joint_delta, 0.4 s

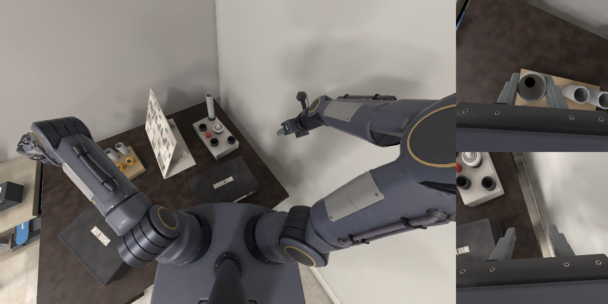R joints -53 16 -66 117 14 31 -41, 451 -245 337, 40 13 -91, 30 -95 0, 53. L joints 38 54 -49 57 53 40 -40, 411 780 190, 31 35 -88, 76 -65 0, 39. Torso joints 589. Base. Head 0 59. Camera 41 2 847, 52 0 -86, 0 -100 0

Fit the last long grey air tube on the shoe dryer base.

R504500502501502498497500 L451446459522466540531461 T501 B500500500
